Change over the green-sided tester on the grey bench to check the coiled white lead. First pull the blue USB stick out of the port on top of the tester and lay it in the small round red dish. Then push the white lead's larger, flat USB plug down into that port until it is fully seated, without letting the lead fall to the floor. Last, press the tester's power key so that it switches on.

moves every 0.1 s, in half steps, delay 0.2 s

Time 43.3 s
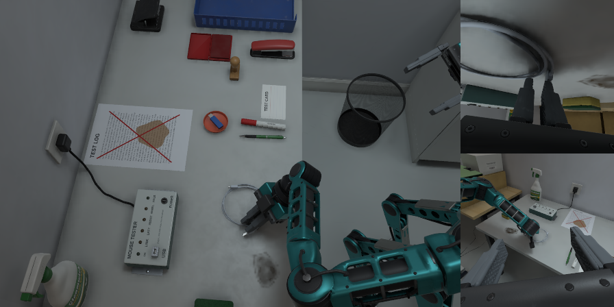C563 R599684377413532463454475585094e685717434 L510771330438570465544495411015e538708279

hold
hold
L502504498
L502498500
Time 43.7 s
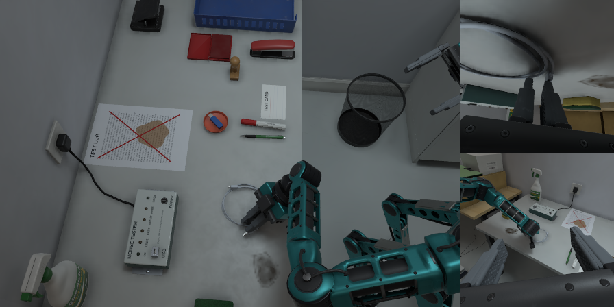C563 R599684377413532463454475585094e685717434 L510771330438570465544495411015e538709280

L502498502
L504498502502498500500
L504502502
L502506500
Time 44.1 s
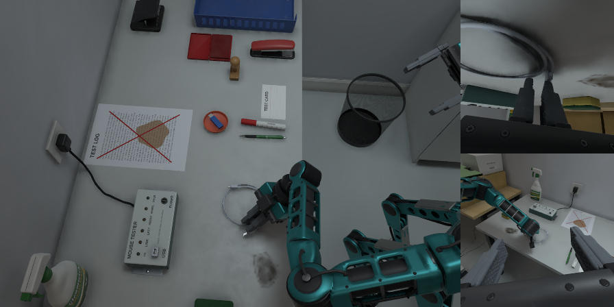C563 R599684377413532463454475585094e685717434 L510771330438570465544494410015e538708279

L502504494
L505502490
L507502486498492498500
L507506484496484496500
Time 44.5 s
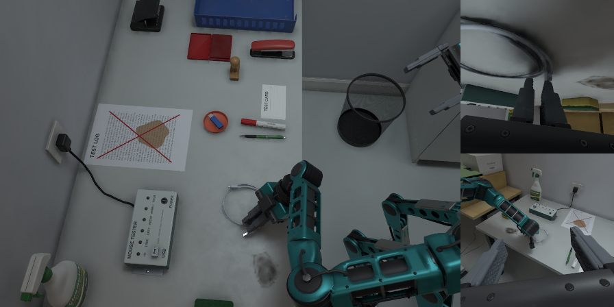C563 R599684377413532463454475585094e685717434 L511771330438570465545495411015e538708279

L505508486496480496500
L505510486496480496500e497500516
L505510488496480496500e495494518
L505506488496478496500e497496518
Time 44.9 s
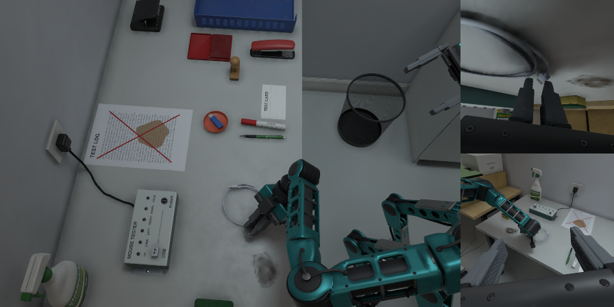C563 R599684377413532463454475585094e685717434 L512771326444570456555492417015e538709280

L503504490489482491500e495494524
L502502492481486483500e494494534
L502500494479488481500e494492538
L504500494483488483500e496488532
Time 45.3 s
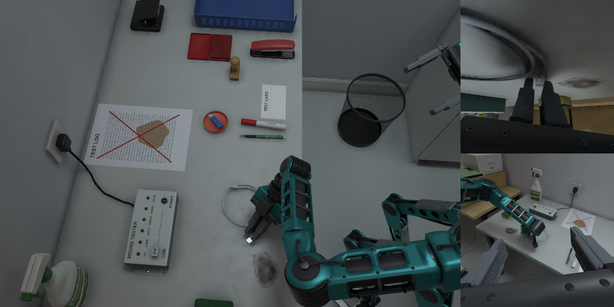C563 R599684377413532463454475585094e685717434 L513773324455570444565483426015e537708285

L504498494492488492500
L506500494500490500500e496488506
L506500494506490508500e496486494
L506498494511490513500
